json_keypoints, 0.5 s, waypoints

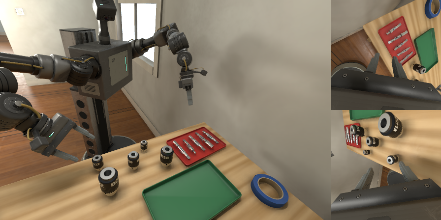R 295 -546 127, 48 40 -78, -26 -78 -57, 72. L 595 -137 153, 32 -27 -91, 5 -95 30, 36. Camera 620 -833 520, -18 83 -53, 96 26 8
{"right": {"points": [237.0, -594.2, 220.5, 306.8, -509.9, 153.1, 282.7, -581.8, 101.0]}, "left": {"points": [557.2, -104.6, 262.3, 596.7, -163.9, 161.7, 594.1, -110.1, 144.8]}}

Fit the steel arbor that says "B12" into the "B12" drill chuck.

{"right": {"points": [223.2, -606.1, 175.3, 274.0, -507.9, 109.8, 313.1, -587.5, 85.4]}, "left": {"points": [599.8, -117.1, 218.7, 669.5, -169.5, 131.5, 628.1, -144.9, 102.0]}}
